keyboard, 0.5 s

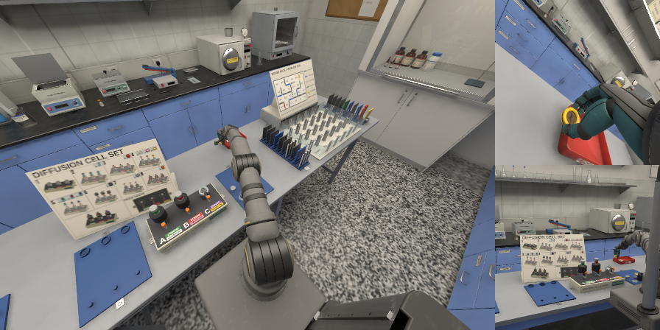R -157 627 789, -11 97 23, -42 -26 87, 27, tips 13 16 105, 18 57 105, 3 55 106. Base. Camera 697, 0 73 68, 100 0 0

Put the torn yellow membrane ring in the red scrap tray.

> d1 f1 w1 x15 thumb -2 1 0 B 33 -106 -0.1
